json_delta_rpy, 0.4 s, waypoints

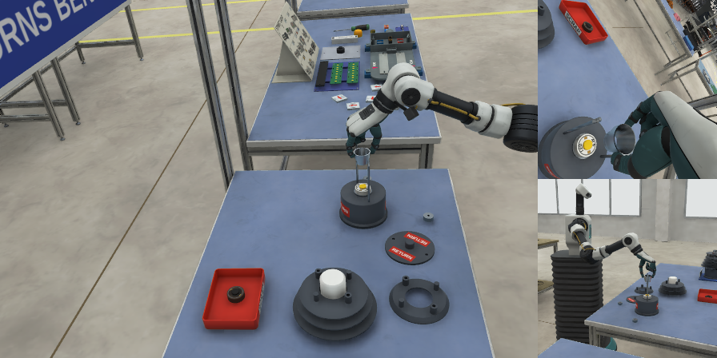R 519 -616 215, 0 -17 -99, 100 -1 0, 25, tips 15 19 124, 15 73 125, 7 45 63, -11 42 56, -22 42 50. Base. Camera 885 477 923, -8 -83 -56, -98 17 -12

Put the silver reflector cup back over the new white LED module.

{"arm": {"position": {"x": 0.1, "y": 0.4, "z": -47.5}, "rotation": {"roll": 0.1, "pitch": -0.1, "yaw": 0.0}, "grip": 0.10, "thumb": {"thumb_x": 0.4, "thumb_y": 8.8, "thumb_z": -1.5}, "index": {"index_x": 1.9, "index_y": -9.1, "index_z": -2.0}, "middle": {"middle_x": 0.0, "middle_y": 0.0, "middle_z": -0.1}, "ring": {"ring_x": -0.2, "ring_y": 0.2, "ring_z": -0.1}, "little": {"little_x": 0.4, "little_y": 0.0, "little_z": -0.1}}, "base": {"forward": 0.0, "left": -0.2, "turn_left": 0.0}}
